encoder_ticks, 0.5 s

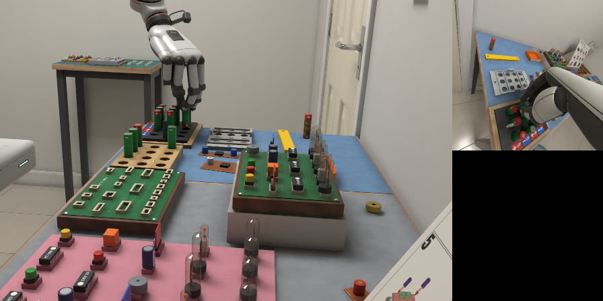R joints -37 12 105 -63 75 81, 568 220 84, 1 0 -100, 71 -70 1, 8, tips 21 51 176, 34 80 178, 8 80 177, -14 61 79, -31 59 72. Torso joints 366. Base. Camera 769 -942 338, -8 95 -31, 100 9 4
1626,2181,3244,1328,2904,2965,8,21,51,176,34,80,178,8,80,177,-14,61,79,-31,59,72,366,0,0,2048

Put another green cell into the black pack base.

1625,2191,3253,1327,2890,2983,0,22,62,173,33,75,176,8,75,175,-14,62,79,-30,59,72,366,0,0,2048
